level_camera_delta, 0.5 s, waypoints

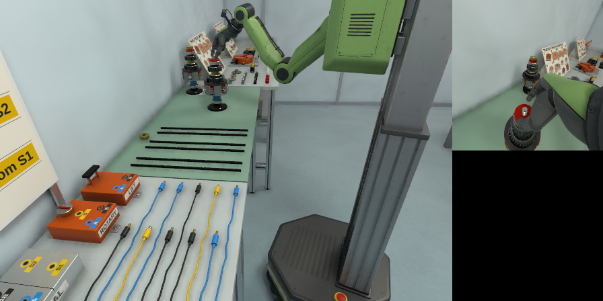R -63 245 1277, -44 88 -16, -34 0 94, 28, tips 15 17 124, 15 76 126, 6 43 74, -10 40 66. Base. Camera 1303, -2 51 86, 100 4 0

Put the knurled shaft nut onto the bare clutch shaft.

R539459514501512499504t500497500i500503500m500500500r500500500 B500500500
